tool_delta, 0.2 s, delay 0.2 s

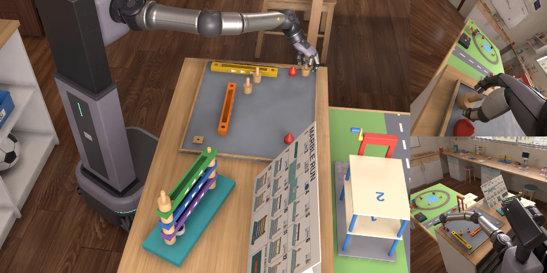R 346 1091 1442, 0 100 0, 82 0 -57, 44, tips 13 11 105, 19 68 105, 5 67 105, -9 34 56. Base. Camera 1961, -2 71 70, 100 3 0

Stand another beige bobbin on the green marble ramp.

R500500514500500500501t501500500i500500500m500500500 B500500500
